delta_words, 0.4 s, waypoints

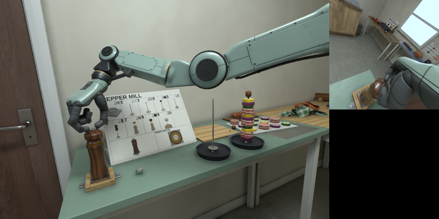R -239 147 485, 0 100 0, -59 0 -80, 8, tips 22 37 128, 24 75 130, 7 53 89, -14 48 80. Base. Camera 325, -1 19 98, 100 6 0

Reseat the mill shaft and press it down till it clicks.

R right 1 up 10 open 1t500500500i500500500m500500500r500500500
